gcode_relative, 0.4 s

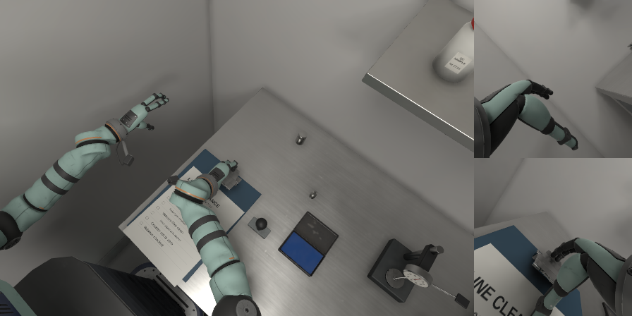R 544 26 921, 22 0 -97, 97 0 22, 81, tips 6 -28 93, 17 75 105, 3 75 104. L 540 273 1007, 71 -1 -71, -71 0 -71, 81, tips 13 10 103, 18 -89 104, 3 -90 105. Camera 297 -189 1767, 34 24 -91, 65 -76 5

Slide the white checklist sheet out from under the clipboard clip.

T1 G91 G1 X0.0 Y0.0 Z0.0 A0.0 B0.0 C0.0 S79.4
T1 M100 (thumb) 1.8 6.1 4.4
